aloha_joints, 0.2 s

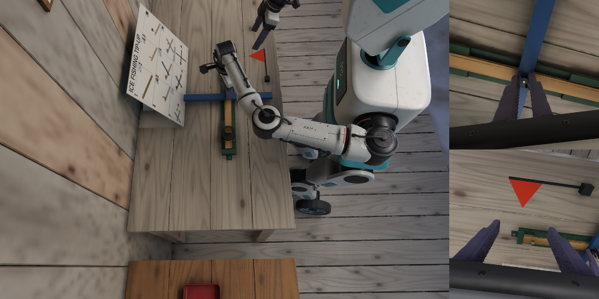R joints 114 74 -108 126 -95 76 -136, 438 -299 123, 34 5 -94, -15 99 0, 89. L joints 86 -4 -87 56 85 -91 -87, 522 -54 46, 0 0 -100, 54 -84 0, 18. Torso joints 320. Base. Camera 389 613 1074, 10 -37 -92, -99 -16 -4
[1.501, -0.077, -1.521, 0.980, 1.483, -1.580, -1.518, 0.14, 1.993, 1.290, -1.888, 2.202, -1.666, 1.324, -2.372, 0.70, 0.320, 0.000, 0.000, 0.000]

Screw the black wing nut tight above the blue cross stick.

[1.501, -0.076, -1.521, 0.983, 1.483, -1.579, -1.524, 0.34, 1.993, 1.290, -1.888, 2.202, -1.666, 1.324, -2.372, 0.70, 0.320, 0.000, 0.000, 0.000]
